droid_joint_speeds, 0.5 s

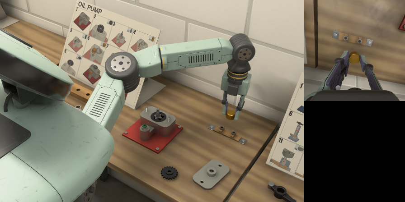R joints -22 109 92 70 72 95 -61, 821 -151 65, 1 0 -100, -22 97 0, 30. Torso joints 583. Base. Camera -171 -540 914, 64 46 -62, 59 -81 0

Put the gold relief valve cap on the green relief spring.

[-0.70, 0.14, -0.33, 0.80, -0.19, 0.02, -1.47, 1.00, 0.000, 0.000, 0.000, 0.000]
